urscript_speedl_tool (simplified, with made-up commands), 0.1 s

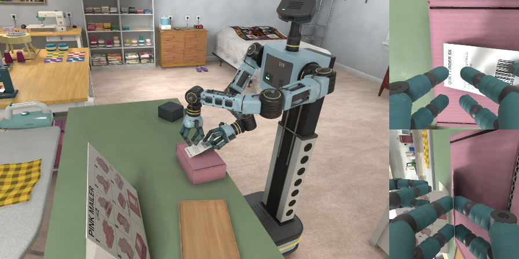R 88 683 1090, -87 36 -34, 34 93 13, 0, tips 19 -7 131, 19 5 131, -19 6 130, -19 -6 131. L 11 656 1060, -3 100 -2, 93 4 37, 12, tips 19 14 131, 19 -14 131, -19 -14 131, -19 14 131. Base. Camera 1655, 2 49 87, 100 -4 0

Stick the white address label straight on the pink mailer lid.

right: speedl(in_tool([-0.003, 0.014, 0.004, -0.42, 0.01, -0.01]), a=5)
right: rq_move(255)
right: set_thumb([0.000, 0.000, 0.000])
right: set_index([0.000, 0.000, 0.000])
right: set_middle([0.000, 0.000, 0.000])
right: set_ring([0.000, 0.000, 0.000])
left: speedl(in_tool([0.001, -0.001, 0.052, -0.02, -0.01, 0.09]), a=5)
left: rq_move(228)
left: set_thumb([0.000, 0.000, 0.000])
left: set_index([0.000, 0.000, 0.000])
left: set_middle([0.000, 0.000, 0.000])
left: set_ring([0.000, 0.000, 0.000])
set_base([0.000, 0.000, 0.00])
